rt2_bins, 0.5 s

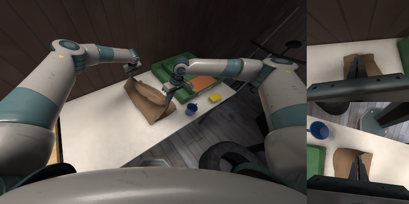R 516 -93 180, -9 14 -99, -58 80 17, 4. L 831 187 133, 35 23 -91, 57 -82 1, 5. Base. Head 0 54. Camera 130 -1 729, 58 0 -82, 0 -100 0

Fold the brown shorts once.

0 149 99 94 137 133 129 243 141 108 105 133 120 128 255 128 128 128 128 128
